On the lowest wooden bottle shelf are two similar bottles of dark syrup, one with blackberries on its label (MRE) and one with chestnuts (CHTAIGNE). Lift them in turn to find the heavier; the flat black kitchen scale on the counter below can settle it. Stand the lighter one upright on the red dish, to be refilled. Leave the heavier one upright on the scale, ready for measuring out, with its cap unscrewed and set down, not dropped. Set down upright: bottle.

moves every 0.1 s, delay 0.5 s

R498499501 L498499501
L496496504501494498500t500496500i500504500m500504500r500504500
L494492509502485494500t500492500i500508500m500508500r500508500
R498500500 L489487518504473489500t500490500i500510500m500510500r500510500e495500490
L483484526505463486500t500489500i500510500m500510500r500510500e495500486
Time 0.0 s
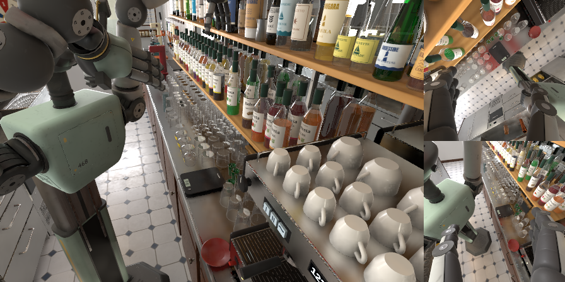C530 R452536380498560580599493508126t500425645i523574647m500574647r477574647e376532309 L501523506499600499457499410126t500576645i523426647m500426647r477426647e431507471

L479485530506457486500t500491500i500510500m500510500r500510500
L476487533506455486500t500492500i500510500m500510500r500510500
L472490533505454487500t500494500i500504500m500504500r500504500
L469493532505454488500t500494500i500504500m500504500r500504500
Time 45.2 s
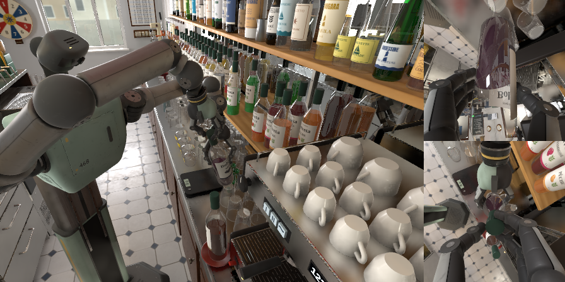C530 R497598433524593529597478493033t500476645i523508648m500527647r477507648e429539356 L506636446505579439597481483062t500541644i523462647m500462646r477462646e460593550

Rt500525486i500495498m500470490r500501502
Rt500523487i500502502m500467489r500497499 Lt500466491m500520497r500520497
Rt500522488i500498500m500469490
Rt500523488m500468490r500495497
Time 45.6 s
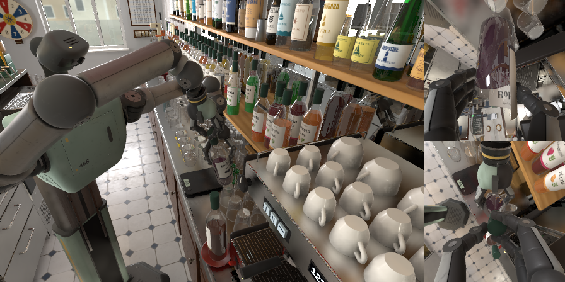C530 R496598433523593529597478493028t500483643i523500643m500528647r477496642e429539356 L506636446505579439597481483062t500541644i523461646m500462646r477462646e460593550

Ri500497499r500498499
Rt500522489m500469491
R497498498498495499500
R497498498497489497500
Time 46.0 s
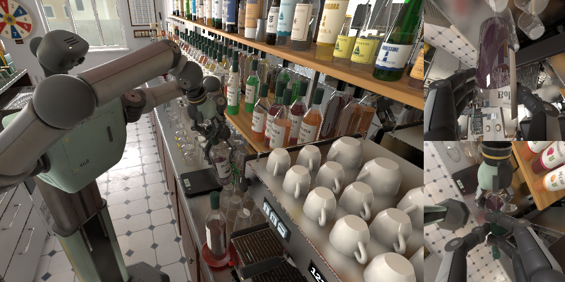C530 R496598433524593529597477493027t500486642i523493640m500531647r477491640e429539356 L506636446504579439597483483062t500542645i523461646m500462646r477463646e461593549

R498498498496483495500
R498498498495479494500m500468490r500499500e495493504
R498498498493474493500
R498498497492470491500t500523488i500499500m500467489
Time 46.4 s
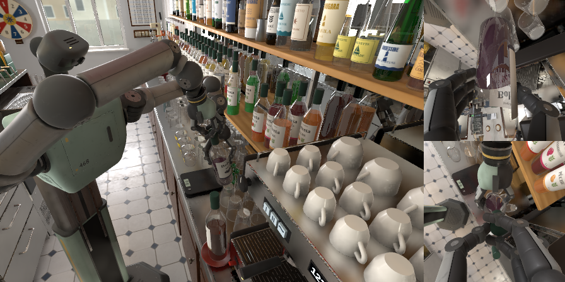C530 R496598433524593529597477494027t500486643i523490639m500531647r477488639e429539356 L506636446504579439597483483062t500542645i523462646m500462646r477463646e461593549

R498498497490462488500
R499498497488454486500
R500498497487449485500e490487507
R500498497487448484500m500465488
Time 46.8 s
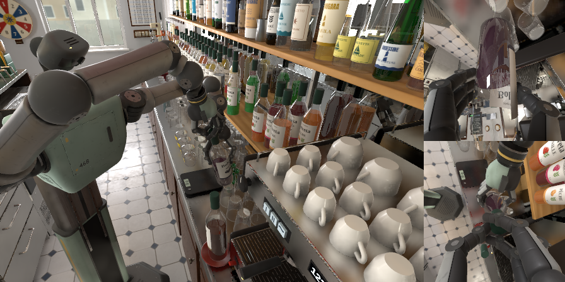C530 R497598433524593529594471516027t500486643i523490639m500531647r477488639e427537356 L506636446504579439597482484062t500542645i523462647m500462646r477463646e461593549

R499498498487449484500
R499499499487449485500t500518491i500502503m500466488r500498500
R499499500487449485500t500515492i500502503m500468488e490489513 Lt500466491m500522496r500522496
R498499501487450485500t500514492i500504503m500484495r500499500 Lt500467491i500522496r500524495
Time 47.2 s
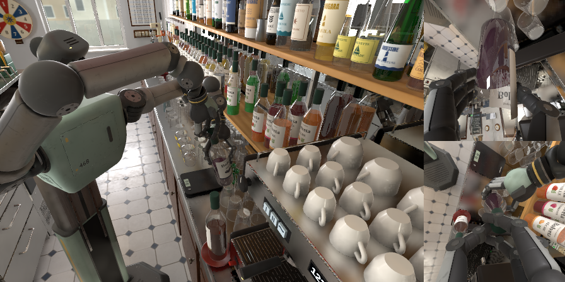C530 R497598432524593528558463573026t500488642i523488638m500532648r477488639e424533357 L506636446505579439597482484062t500542645i523462647m500462647r477462646e460593550

R497499502486449484500m500488496r500502500
R497499502487449484500t500511494i500502501m500488496
R497500502487449485500t500511494m500486495
R497500501488456487500t500511495i500502501m500485496r500503501
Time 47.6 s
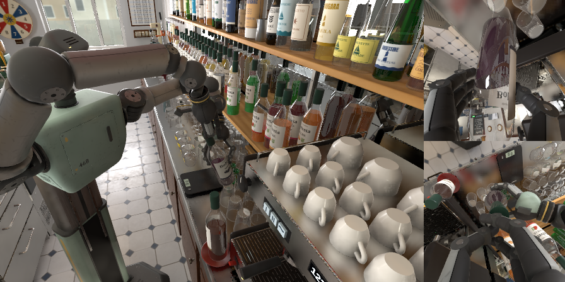C530 R499597431524593529483475595000t500501637i523485637m500513644r477487639e420528360 L505637446506579439596479482062t500540644i523461647m500461647r477460647e460592550

R497500500494476493500t500494505i500512506m500495501r500513507
R496501500498492498500t500493505i500513506m500495500
Rt500490505i500512506m500498500r500512506
Rt500511493i500497498m500488495r500497498
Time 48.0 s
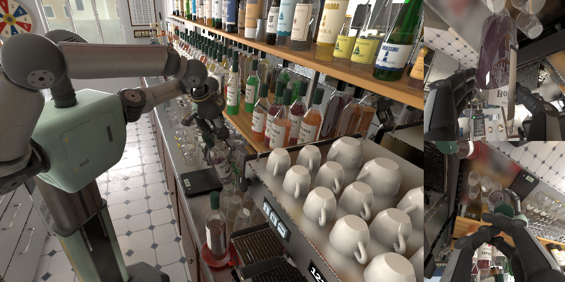C530 R500597432524593529418503557000t500502637i523489639m500513645r477488639e415523365 L506637446506579439596479482062t500540644i523461647m500461647r477460647e460593550

R497499499500500500500t500518488i500495497m500486494r500491495 L497496500500500500500
Rt500513493i500499500m500491497r500494497
Rt500504498i500503502m500494498r500502501
Rt500496502i500507504m500497500r500507504
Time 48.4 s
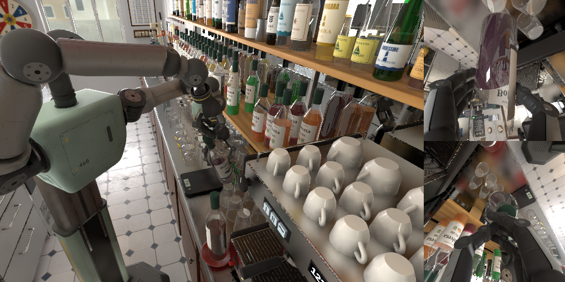C530 R500596432524593529405515528000t500498642i523497643m500512647r477499645e413522367 L506637446505580440596480482062t500540644i523461647m500461647r477461647e460593549

Rt500494502i500508503m500499500r500508504
R497498499t500494502
R496492498t500488502i500514503m500506500r500512502
R495485496501503501500t500475503i500525504m500516501r500523502
